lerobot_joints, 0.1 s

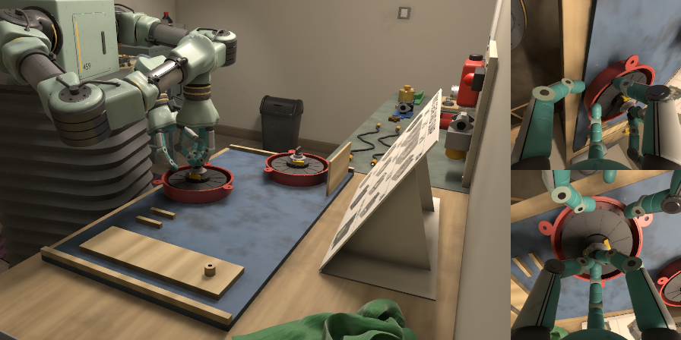R joints 68 40 -63 112 -153 137 165, 456 -198 87, 0 1 -100, 87 50 0, 1, tips 0 -10 143, 15 0 145, -1 0 142. L joints 84 -2 -103 118 -162 99 120, 385 -137 47, 42 -26 -87, 85 46 27, 45, tips 0 37 146, 23 -14 144, -24 -14 145. Torso joints 372. Base. Camera 768 -1119 452, -18 91 -37, 98 20 3
{"right_j1.pos": 67.8, "right_j2.pos": 39.8, "right_j3.pos": -62.8, "right_j4.pos": 112.2, "right_j5.pos": -153.3, "right_j6.pos": 137.1, "right_j7.pos": 165.0, "right_grip.pos": 1, "right_thumb_x.pos": 0.0, "right_thumb_y.pos": -10.1, "right_thumb_z.pos": 142.9, "right_index_x.pos": 14.6, "right_index_y.pos": -0.4, "right_index_z.pos": 145.3, "right_middle_x.pos": -1.0, "right_middle_y.pos": 0.2, "right_middle_z.pos": 141.8, "left_j1.pos": 83.7, "left_j2.pos": -1.7, "left_j3.pos": -103.0, "left_j4.pos": 118.1, "left_j5.pos": -162.1, "left_j6.pos": 99.4, "left_j7.pos": 120.2, "left_grip.pos": 32, "left_thumb_x.pos": 0.0, "left_thumb_y.pos": 37.2, "left_thumb_z.pos": 145.6, "left_index_x.pos": 23.4, "left_index_y.pos": -13.5, "left_index_z.pos": 144.5, "left_middle_x.pos": -24.0, "left_middle_y.pos": -13.5, "left_middle_z.pos": 144.5, "t1.pos": 372.1, "forward.pos": 0.0, "left.pos": 0.0, "turn_left.pos": 0.0}

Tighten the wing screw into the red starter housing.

{"right_j1.pos": 68.7, "right_j2.pos": 39.5, "right_j3.pos": -64.1, "right_j4.pos": 111.7, "right_j5.pos": -151.9, "right_j6.pos": 135.6, "right_j7.pos": 160.3, "right_grip.pos": 1, "right_thumb_x.pos": 0.0, "right_thumb_y.pos": -4.1, "right_thumb_z.pos": 137.9, "right_index_x.pos": -4.4, "right_index_y.pos": -6.4, "right_index_z.pos": 132.3, "right_middle_x.pos": 6.0, "right_middle_y.pos": -3.8, "right_middle_z.pos": 133.8, "left_j1.pos": 82.2, "left_j2.pos": -0.9, "left_j3.pos": -102.6, "left_j4.pos": 117.2, "left_j5.pos": -160.9, "left_j6.pos": 97.5, "left_j7.pos": 119.4, "left_grip.pos": 29, "left_thumb_x.pos": 0.0, "left_thumb_y.pos": 30.2, "left_thumb_z.pos": 145.6, "left_index_x.pos": 24.4, "left_index_y.pos": -14.5, "left_index_z.pos": 145.5, "left_middle_x.pos": -25.0, "left_middle_y.pos": -14.5, "left_middle_z.pos": 145.5, "t1.pos": 371.7, "forward.pos": 0.2, "left.pos": 0.1, "turn_left.pos": 0.0}
